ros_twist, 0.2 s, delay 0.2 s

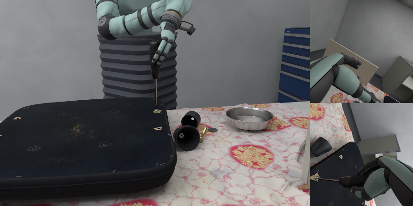R 471 -452 238, -37 -32 -87, 65 -76 0, 26, tips 13 20 104, 18 58 105, 3 59 105. L 576 75 576, -13 -95 -29, -99 12 2, 81, tips 13 10 103, 18 -89 104, 3 -89 105. Camera 983 -1083 354, -61 73 -29, 77 63 -4

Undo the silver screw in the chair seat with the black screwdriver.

right_twist: {linear: {x: -0.015, y: 0.005, z: -0.003}, angular: {x: -0.01, y: 0.02, z: 2.09}}
right_gripper: {position: 0.011}
right_thumb: {thumb_x: 0.000, thumb_y: 0.000, thumb_z: 0.000}
right_index: {index_x: 0.000, index_y: 0.000, index_z: 0.000}
right_middle: {middle_x: 0.000, middle_y: 0.000, middle_z: 0.000}
left_twist: {linear: {x: -0.004, y: -0.004, z: 0.002}, angular: {x: 0.00, y: 0.00, z: 0.00}}
left_gripper: {position: 0.081}
left_thumb: {thumb_x: 0.000, thumb_y: 0.000, thumb_z: 0.000}
left_index: {index_x: 0.000, index_y: 0.000, index_z: 0.000}
left_middle: {middle_x: 0.000, middle_y: 0.000, middle_z: 0.000}
